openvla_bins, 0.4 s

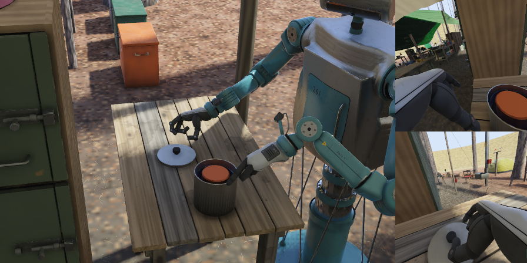R -60 24 1725, -37 90 -23, -88 -26 38, 27, tips 16 17 107, 16 75 107, 6 44 74. L 125 124 1336, -42 61 67, 72 -23 65, 62, tips 15 5 125, 15 -99 126, 6 -44 74. Base. Camera 992, 2 -85 -53

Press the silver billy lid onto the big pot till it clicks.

129 129 129 129 128 128 72 128 128 128 128 129 128 128 127 128 152 142 94 161 80 130 164 128 128 128 128 128 128 128 128 128 128 128 128
